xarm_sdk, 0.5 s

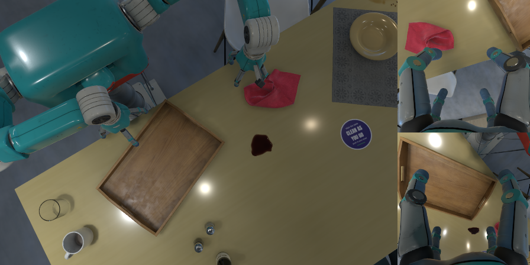R 353 31 331, 0 0 -100, 0 100 0, 126, tips 0 -73 123, 72 0 123, 0 72 123, -72 0 123. L 400 442 313, 2 -2 -100, 43 -90 3, 92, tips 0 54 124, 52 0 123, 0 -52 124, -52 0 124. Camera 603 154 1106, -14 7 -99, 52 85 -1
right.set_servo_cartesian([353.5, 31.4, 330.5, 179.9, -0.1, 179.9])
right.set_gripper_position(850)
right.move_thumb(0.0, -72.5, 123.2)
right.move_index(72.4, 0.0, 123.3)
right.move_middle(0.0, 72.4, 123.3)
right.move_ring(-72.4, 0.0, 123.3)
left.set_servo_cartesian([399.5, 442.1, 313.0, 178.3, -0.7, 25.3])
left.set_gripper_position(620)
left.move_thumb(0.0, 53.8, 123.6)
left.move_index(51.6, 0.0, 123.5)
left.move_middle(0.0, -51.6, 123.5)
left.move_ring(-51.6, 0.0, 123.5)

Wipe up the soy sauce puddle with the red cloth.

right.set_servo_cartesian([353.3, 31.2, 330.6, 179.9, -0.1, 179.9])
left.set_servo_cartesian([407.7, 464.1, 295.8, 177.2, -1.0, 46.6])
left.set_gripper_position(588)
left.move_thumb(0.0, 50.3, 122.7)
left.move_index(50.6, 0.0, 123.1)
left.move_middle(0.0, -50.6, 123.1)
left.move_ring(-50.6, 0.0, 123.1)
